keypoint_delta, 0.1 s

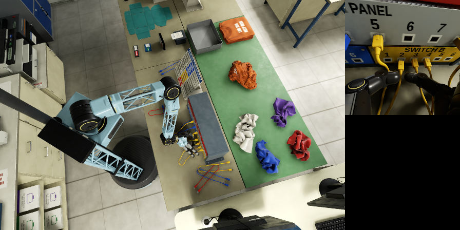R 101 1617 400, 80 60 7, 14 -7 -99, 8, tips 0 -18 158, 30 125 157, 0 13 160, -30 124 158. Camera 1659, -5 93 37, 100 5 0

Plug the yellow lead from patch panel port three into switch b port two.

R500500500501500495500501505t500502499i500499501m500497499r500500500
